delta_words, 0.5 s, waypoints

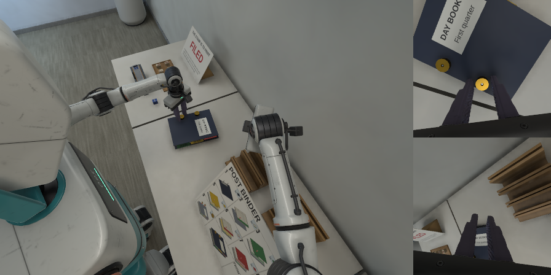R 156 605 393, 9 84 53, -22 54 -81, 18. L -136 835 628, 1 100 0, -62 0 -78, 34. Base. Camera 887, -1 86 51, 100 1 0

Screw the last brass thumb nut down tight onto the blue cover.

R right 0 L right 0 cw 4 close 34
